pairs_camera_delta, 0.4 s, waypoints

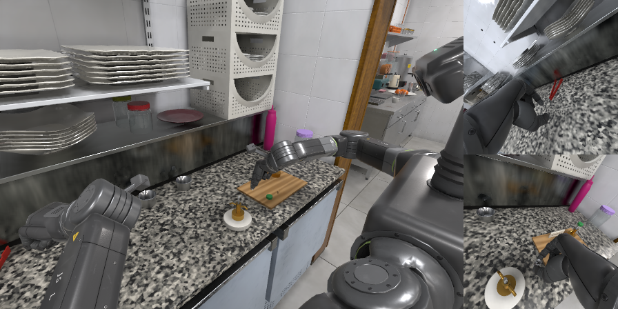R 83 113 919, -35 84 41, 2 -43 90, 2, tips 15 35 124, 16 61 125, 7 44 67, -10 41 60, -21 40 54. L -333 177 470, -36 79 50, 87 48 -14, 9, tips 15 -29 124, 15 -64 125, 6 -44 74, -10 -40 66, -21 -39 60. Base. Camera 1471, 4 -90 -43

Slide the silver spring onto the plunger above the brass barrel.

R: position x=-47 y=+3 z=-48 rotation rx=+0.1 ry=-5.8 rz=-2.5 grip=-2 thumb thumb_x=+1 thumb_y=+5 thumb_z=-2 index index_x=+1 index_y=-5 index_z=-1 middle middle_x=+0 middle_y=+0 middle_z=+0 ring ring_x=+0 ring_y=+0 ring_z=+0 little little_x=+1 little_y=-1 little_z=+0 | L: position x=+0 y=+0 z=+0 grip=+1 thumb thumb_x=+0 thumb_y=+0 thumb_z=+0 index index_x=+0 index_y=-1 index_z=+1 middle middle_x=+0 middle_y=+0 middle_z=+0 ring ring_x=+0 ring_y=+0 ring_z=+0 little little_x=+0 little_y=+0 little_z=+0 | base forward=+0 left=+0 turn_left=+0.0
